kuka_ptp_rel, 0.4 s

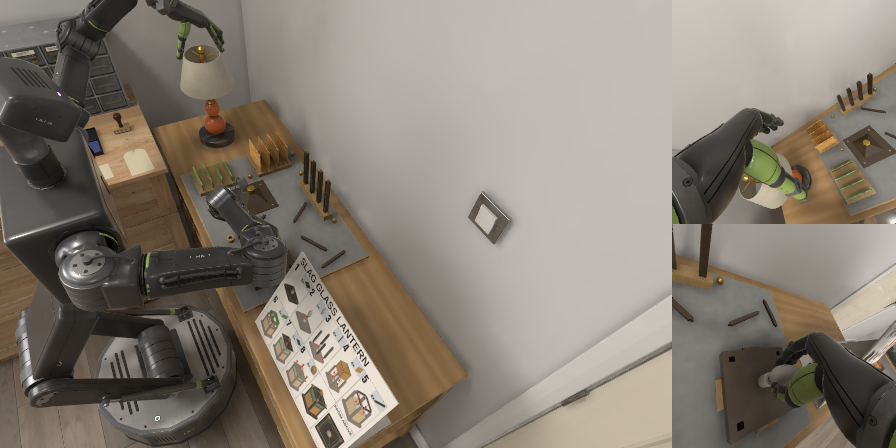R joints 83 18 -108 110 -129 101 -44, 431 -78 105, -1 -2 -100, 76 -66 1, 25, tips 16 27 124, 25 65 125, 7 67 125, -10 43 56, -22 42 51. L joints 121 67 -76 99 89 -98 32, 447 356 499, 0 0 -100, -100 0 0, 96, tips 15 12 123, 21 -106 124, 4 -106 125, -13 -107 122, -28 -104 102. Torso joints 434. Base. Camera 192 -756 1130, 36 51 -78, 86 -50 8

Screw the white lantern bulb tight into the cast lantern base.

R: PTP_REL {A1 4.59, A2 -10.27, A3 -3.58, A4 -20.81, A5 30.58, A6 3.19, A7 33.76}
R: GRIP(10.2)
L: PTP_REL {A1 0.34, A2 -0.36, A3 0.14, A4 -0.37, A5 0.08, A6 -0.43, A7 -0.01}
SET_torso({t1 -2.9})
